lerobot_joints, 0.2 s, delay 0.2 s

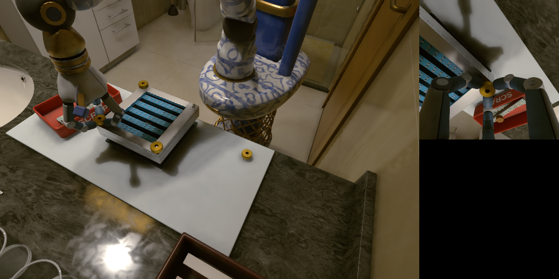R joints -17 35 -28 77 16 72 49, 588 -9 80, 0 0 -100, 49 -87 0, 21, tips 0 -21 132, 14 8 132, -17 7 133. Torso joints 400. Camera 722 414 481, -51 -39 -77, -65 76 4
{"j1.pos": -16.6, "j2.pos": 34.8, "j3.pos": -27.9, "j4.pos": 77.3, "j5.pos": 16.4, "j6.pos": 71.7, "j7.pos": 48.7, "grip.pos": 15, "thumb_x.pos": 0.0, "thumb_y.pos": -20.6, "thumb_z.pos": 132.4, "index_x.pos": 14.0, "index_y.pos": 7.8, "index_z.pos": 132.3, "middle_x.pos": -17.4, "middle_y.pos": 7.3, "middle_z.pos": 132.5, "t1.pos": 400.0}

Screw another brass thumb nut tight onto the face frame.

{"j1.pos": -23.4, "j2.pos": 37.2, "j3.pos": -39.1, "j4.pos": 77.5, "j5.pos": 23.3, "j6.pos": 73.1, "j7.pos": 100.1, "grip.pos": 4, "thumb_x.pos": 0.0, "thumb_y.pos": -15.6, "thumb_z.pos": 129.4, "index_x.pos": 11.0, "index_y.pos": 5.8, "index_z.pos": 129.3, "middle_x.pos": -12.1, "middle_y.pos": 5.5, "middle_z.pos": 130.1, "t1.pos": 400.0}
